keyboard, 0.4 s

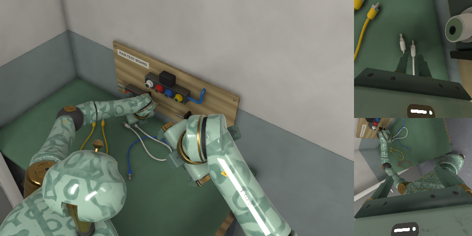R 14 618 505, -22 85 48, 56 51 -65, 110. L -153 1123 1116, -21 89 41, 88 0 47, 25. Base. Camera 1943, 1 70 71, 100 -2 0

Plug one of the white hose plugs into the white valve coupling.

L> a3 f20 w8 i3 q4 j2
